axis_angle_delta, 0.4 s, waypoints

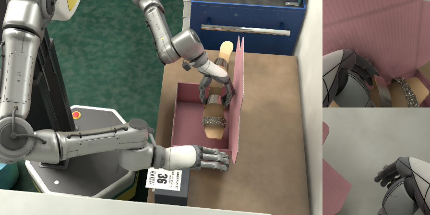R 599 -465 1072, 69 17 -70, 72 -11 68, 91, tips 10 -2 134, 25 105 135, 6 104 135, -11 105 131. L 599 -167 978, 2 -37 -93, -100 -4 0, 56, tips 13 -14 134, 25 -88 135, 6 -85 135, -11 -83 131. Base. Camera 554 -1181 2315, -8 58 -81, 99 13 0

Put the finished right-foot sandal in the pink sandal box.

right position: 0.0 0.0 0.0; gripper: 9.1; thumb: 0.0 0.0 0.0; index: 0.0 0.0 0.0; middle: 0.0 0.0 0.0; ring: 0.0 0.0 0.0
left position: 0.0 0.8 -7.0; rotation: 0.04 -1.00 0.00 5.8; gripper: 4.2; thumb: 0.1 -3.0 -0.6; index: -0.2 2.0 -0.3; middle: 0.0 1.0 -0.2; ring: 0.1 0.4 -0.1
base: 0.0 0.0 0.0
